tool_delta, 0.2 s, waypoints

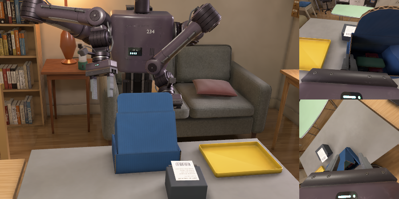R -151 438 1086, 9 87 -48, -85 32 42, 60. L 111 572 1158, 14 58 -80, -99 1 -17, 2. Base. Camera 1493, 2 38 92, 100 -4 0

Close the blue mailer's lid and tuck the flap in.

R502474487498499527500 L500500500500500499498 B500500500
